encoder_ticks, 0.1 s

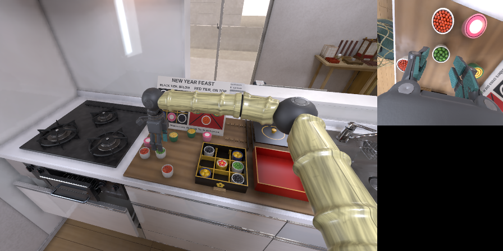R joints 93 7 86 90 93 87 -2, 687 218 104, -1 -1 -100, 100 -10 -1, 58. Torso joints 641. Base. Camera 136 12 653, 78 10 -61, 13 -99 0
3106,2131,3027,3072,3110,3035,2025,58,641,0,0,2048

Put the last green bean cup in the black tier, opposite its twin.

3102,2130,3023,3071,3103,3026,2026,58,641,0,0,2048
